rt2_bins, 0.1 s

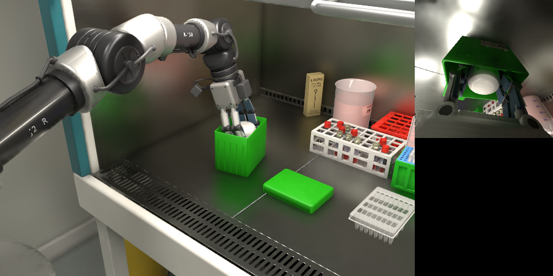R 482 534 74, 28 -6 -96, 49 87 9, 61. Camera 374 -407 562, 1 89 -46, 100 -3 -3

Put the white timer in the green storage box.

0 128 128 120 128 128 128 143
